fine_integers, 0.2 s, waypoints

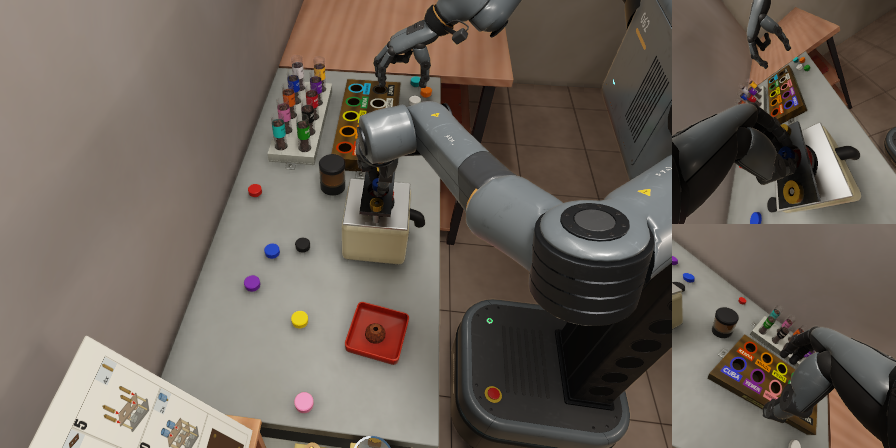R 489 -261 997, 1 0 -100, 100 -1 1, 73, tips 17 2 123, 28 91 125, 6 91 125, -13 40 67. L 507 48 979, -1 2 -100, -24 97 2, 16, tips 17 -29 123, 25 -62 124, 6 -63 124, -13 -42 57. Base. Camera 472 717 1642, 12 -64 -76, -99 -16 -2
48880,-26097,99663,22229,22084,167,7257,1678,186,12349,2757,9062,12469,560,9125,12469,-1311,4029,6667,50710,4769,97867,3779,-31144,-307,1644,1729,-2927,12326,2484,-6159,12398,560,-6283,12394,-1348,-4218,5712,0,0,0

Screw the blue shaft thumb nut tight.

48987,-26022,99662,22235,22089,150,7291,1713,175,12353,2759,9124,12464,560,9180,12469,-1330,4027,6678,50710,4769,97667,-1687,-31312,-202,143,1831,-4282,11893,2393,-5566,12159,560,-5647,12108,-1328,-4150,5771,-2,-1,7
